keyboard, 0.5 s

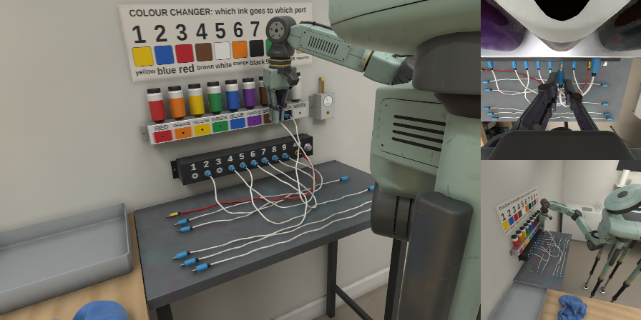R 102 174 876, -6 99 14, 92 0 40, 12. Base. Camera 416, -3 33 94, 100 8 0

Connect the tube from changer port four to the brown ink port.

> a5 r1 w12 x12
